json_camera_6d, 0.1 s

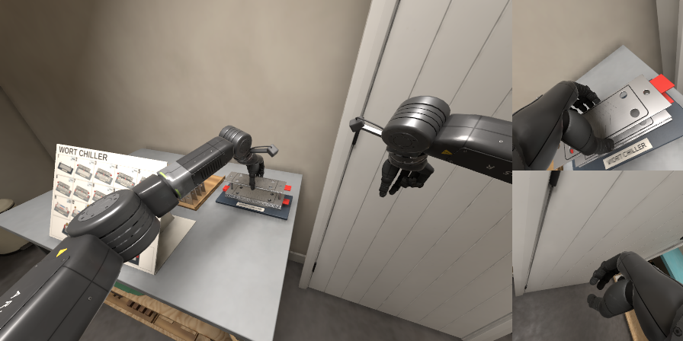R 344 52 450, 0 85 53, 84 -29 46, 15, tips 15 32 124, 24 62 125, 6 62 125, -10 41 66, -21 39 59. L 2 37 645, 5 86 51, -34 49 -80, 65, tips 15 -7 125, 21 -87 126, 4 -87 125, -13 -87 122, -27 -84 109. Base. Head 1 18. Camera 475, 0 -85 -53
{"right": {"position": [0.344, 0.052, 0.450], "rotation": [-0.548, -0.442, 0.710, 0.836, -0.291, 0.465], "gripper": 0.015, "thumb": [0.015, 0.032, 0.124], "index": [0.024, 0.062, 0.125], "middle": [0.006, 0.062, 0.125], "ring": [-0.010, 0.041, 0.066], "little": [-0.021, 0.039, 0.059]}, "left": {"position": [0.002, 0.037, 0.645], "rotation": [0.939, 0.133, -0.317, -0.340, 0.493, -0.801], "gripper": 0.065, "thumb": [0.015, -0.007, 0.125], "index": [0.021, -0.087, 0.126], "middle": [0.004, -0.087, 0.125], "ring": [-0.013, -0.087, 0.122], "little": [-0.027, -0.084, 0.109]}, "base": [0.000, 0.000, 0.000], "head": [0.011, 0.320]}

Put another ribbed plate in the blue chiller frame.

{"right": {"position": [0.344, 0.052, 0.449], "rotation": [-0.548, -0.442, 0.710, 0.836, -0.291, 0.465], "gripper": 0.015, "thumb": [0.015, 0.032, 0.124], "index": [0.024, 0.062, 0.126], "middle": [0.006, 0.062, 0.125], "ring": [-0.010, 0.041, 0.066], "little": [-0.022, 0.039, 0.058]}, "left": {"position": [0.002, 0.042, 0.647], "rotation": [0.939, 0.133, -0.317, -0.340, 0.493, -0.801], "gripper": 0.050, "thumb": [0.015, -0.026, 0.124], "index": [0.021, -0.077, 0.126], "middle": [0.004, -0.080, 0.125], "ring": [-0.013, -0.084, 0.122], "little": [-0.027, -0.084, 0.109]}, "base": [0.000, 0.000, 0.000], "head": [0.011, 0.320]}
